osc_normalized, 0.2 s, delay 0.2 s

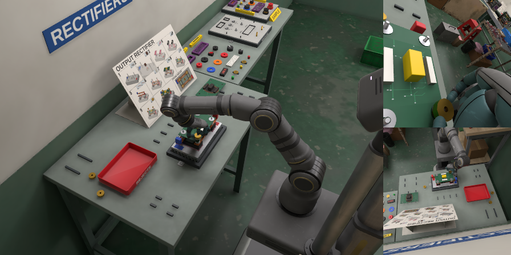R 472 4 104, 3 3 -100, -73 -68 -4, 14, tips 15 20 91, 14 57 91, 5 38 53. Base. Camera 65 777 1032, 35 -62 -71, -87 -49 0

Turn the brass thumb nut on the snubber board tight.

[0.003, -0.003, 0.001, -0.008, 0.004, 0.679, 0.48, -0.001, 0.009, -0.005, 0.000, 0.000, 0.000, 0.000, -0.004, 0.026, 0.000, 0.000, 0.000]
